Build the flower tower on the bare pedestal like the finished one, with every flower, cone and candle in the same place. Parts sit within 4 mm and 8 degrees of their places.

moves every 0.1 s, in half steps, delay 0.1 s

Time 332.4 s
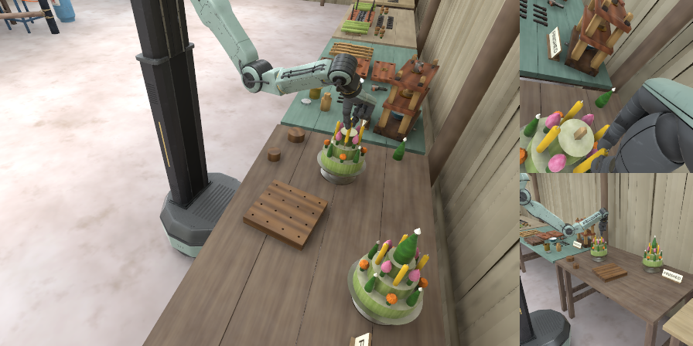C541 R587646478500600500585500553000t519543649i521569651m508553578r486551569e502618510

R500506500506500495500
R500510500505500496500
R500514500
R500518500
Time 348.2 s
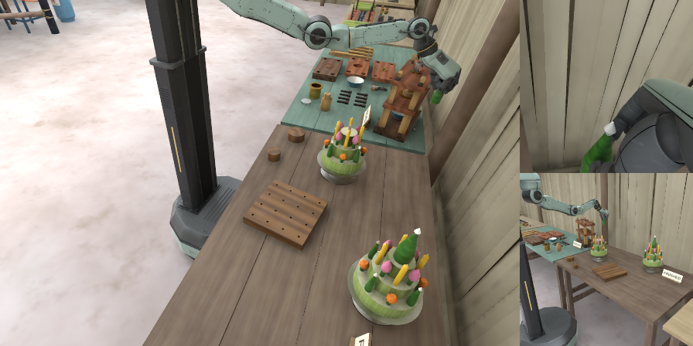C541 R680630520529593524563500423009t520537648i520577650m508554576r486552568e556587539

R489500496
R474500491
R457500484500498500500
R442500478
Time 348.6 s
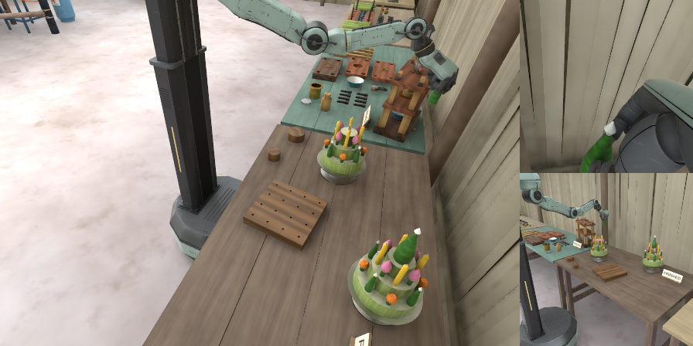C541 R676630519529593523563500423009t520537648i520577650m508554576r486552568e554592538

R433500473501496502500
R429498471501496502500
R419500469500496500500
R411500465500496500500
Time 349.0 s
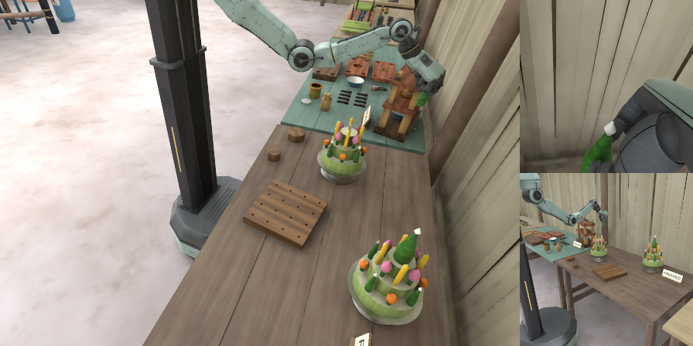C541 R658630513529593524565499424009t521537648i520577650m508554576r486552568e541612535

R402500462501496502500
R393500457501494502500
R383502455501494502500
R379500453501494502500
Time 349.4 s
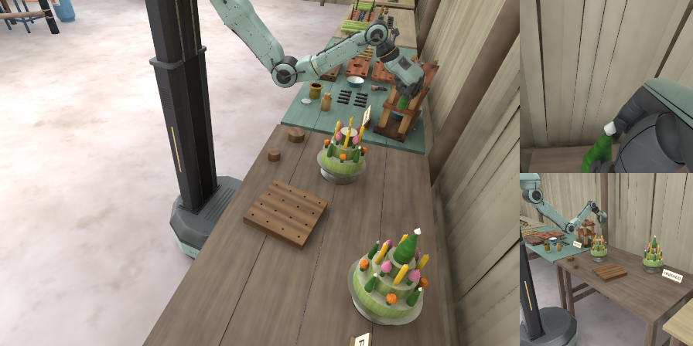C541 R635630504529592525568499427009t521537648i520577650m508554576r486552568e526626531

R378500451500494503500
R379500453500494503500
R383502455503494503500t500508498i501490497
R393502457503494503500
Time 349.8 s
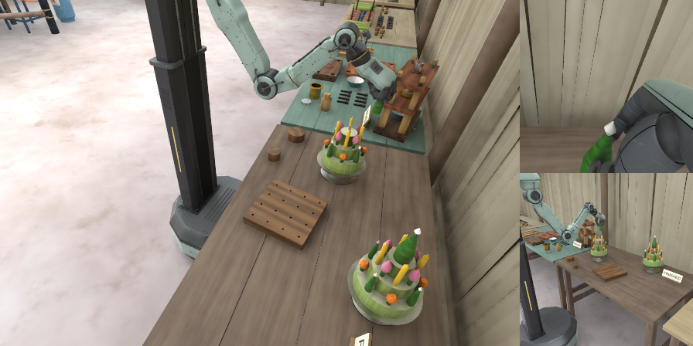C541 R611630496528592526570499429009t521537648i520577650m508554576r486552568e513633528

R408508462
R430522473500496503500
R455530483
R477526491
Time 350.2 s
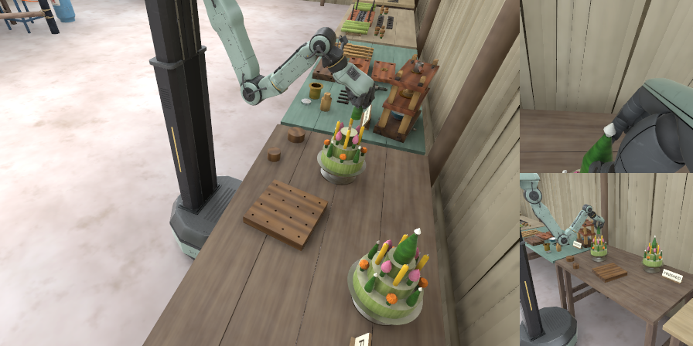C541 R591634489526593527573499431009t520537648i521577650m508554576r486552568e498640526

R490516495
R497508497
hold
hold
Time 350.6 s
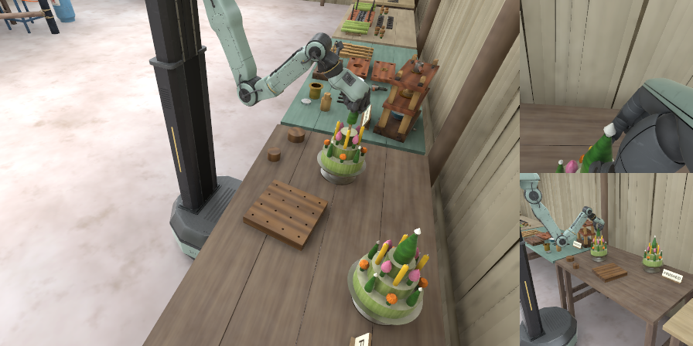C541 R590636488526593527573500431009t520537648i521577650m508554576r486552568e497641527

hold
R498502501497500497500
R496504501496500495500
R497508500
R499512498
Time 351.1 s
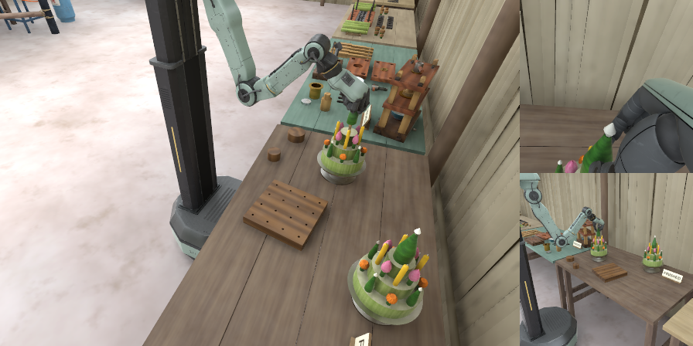C541 R590637488528593526573497431009t520537648i521577650m508554576r486552568e495642528

R500514500
R500516500
R500518500
R500520500
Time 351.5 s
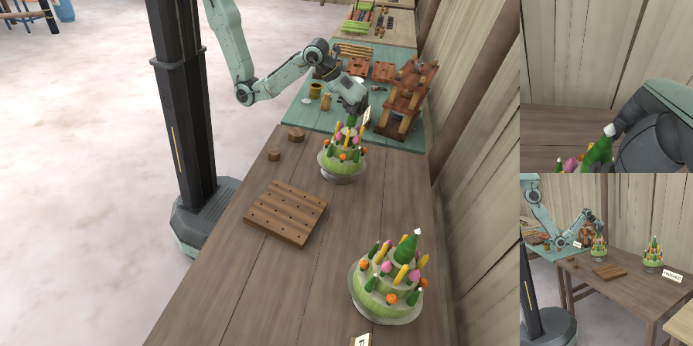C541 R590640488528593526573497431009t520537648i521577650m508554576r486552568e493643529

R498524501
R500528500
R502518499
R500512500t501508498i501493498
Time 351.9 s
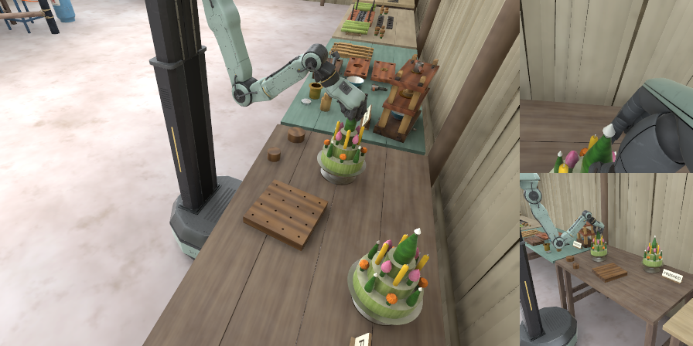C541 R590645488528593526573497431011t520536648i521578650m508554576r486552568e491644531

R498508501t500503499i500497499
R500504500t500501500i500499500
R500502500t500499500i500499500
Ri500499500
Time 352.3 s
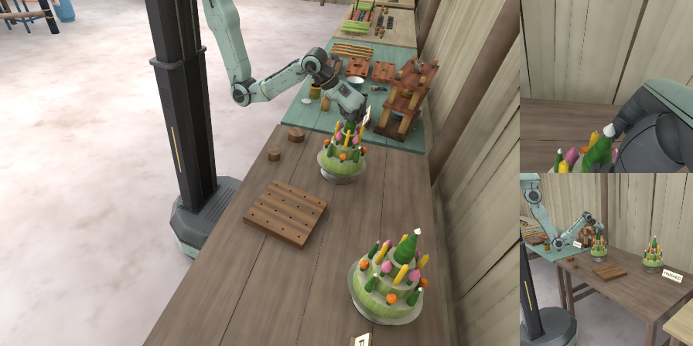C541 R590646488528593526573497431013t520534649i520580650m508554576r486552568e490644531

Ri500500499
Rt500498500i500502500
Rt500493500i499507500m500499504r500499503
Rt500489500i499510500m500499508r500499506
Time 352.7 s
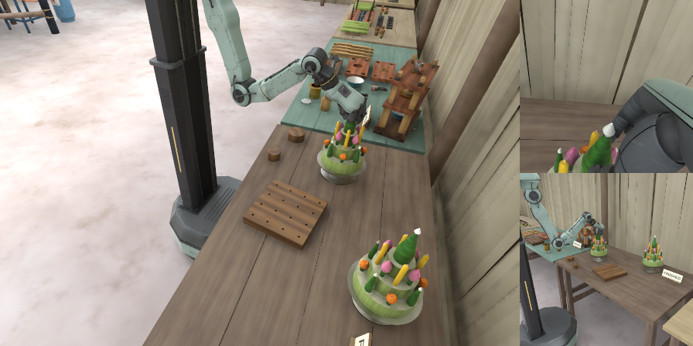C541 R589647488528593526573497431018t520531649i520583650m508553577r486552568e490644531

Rt500492500i500507500m500498509r500499506
Rt500497500i500502500m500500507r500499506
R500498500i500499500m500500505r500498505
R500492500m500501504r500498505
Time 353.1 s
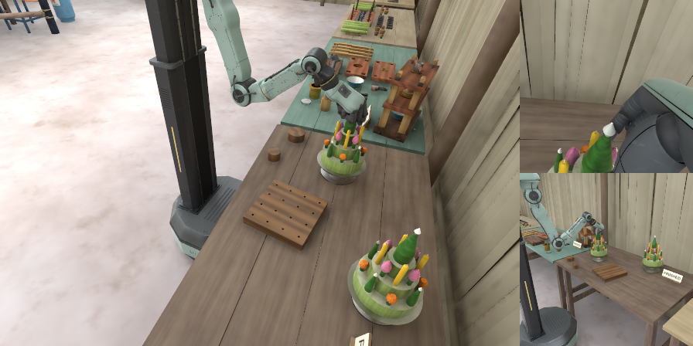C541 R590647488528593526573497431028t520523649i520589650m508552587r486550576e490644531

R500480500
R498452504
R494426515t500498500i500502500
R488410536t500495500i500505500
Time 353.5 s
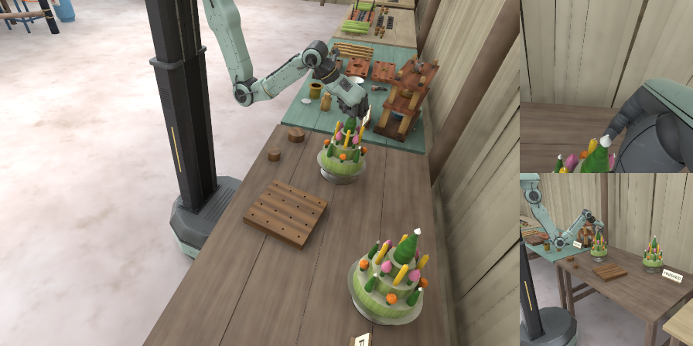C541 R589639489528593526573497431028t520524649i519589650m508552589r486548579e492643530

R478408558t500491500i500508500
R471422580t500492500i500507500
R466444594
R468472592i500502500
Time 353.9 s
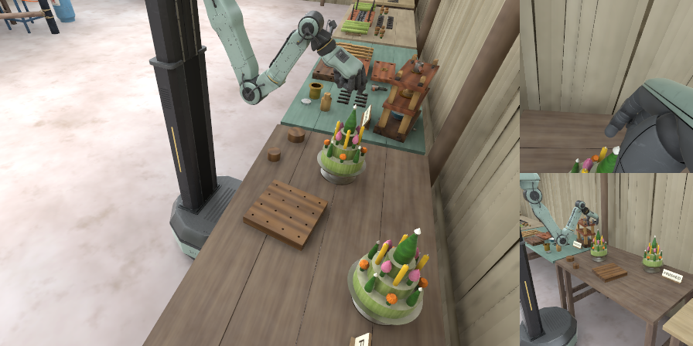C541 R583620506528593525572496431041t519515649i519597650m508553589r486548579e500641531

R471496580
R480514554
R489522527
R496516511
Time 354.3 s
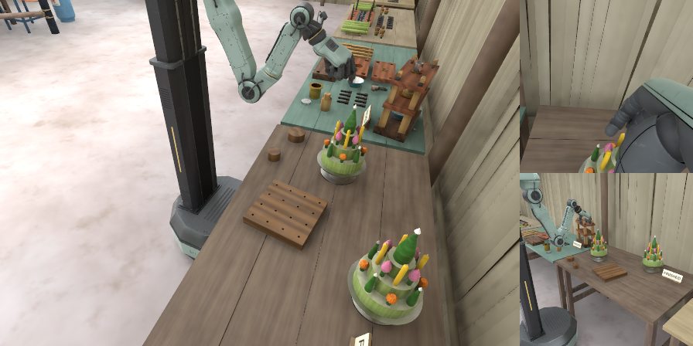C541 R579621519528593525572497431042t520514649i519598650m508553589r486548579e496643538

hold
hold
hold
hold
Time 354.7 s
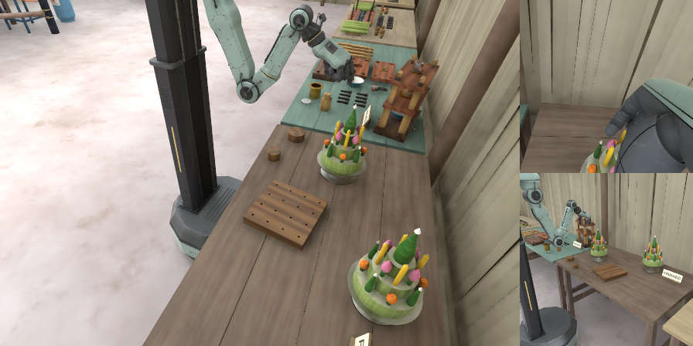C541 R579622519528593526573497431042t520514649i519598650m508553589r486548579e495644538

hold
hold
hold
hold
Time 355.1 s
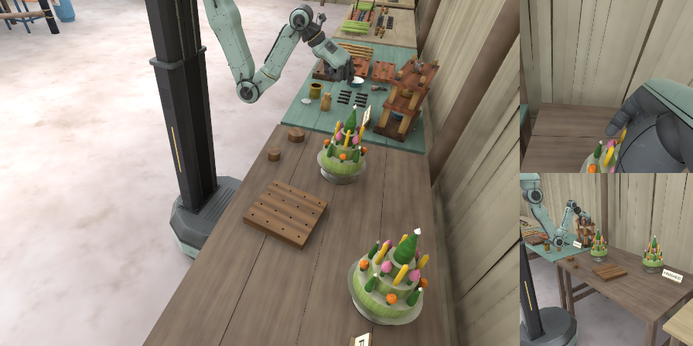C541 R579622519528593526573497431042t520514649i519598650m508553589r486548579e495644538

hold
hold
hold
hold
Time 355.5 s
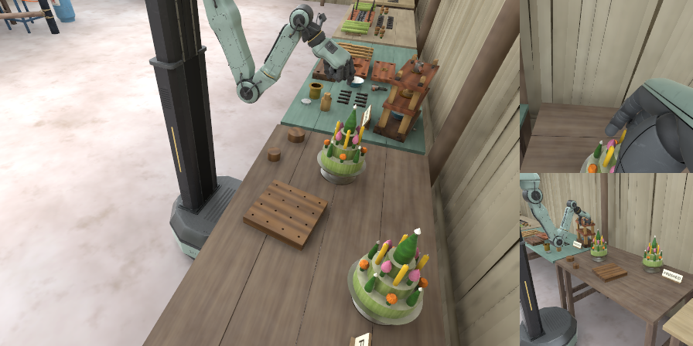C541 R579622519528593526573497431042t520514649i519598650m508553589r486548579e495644538

done
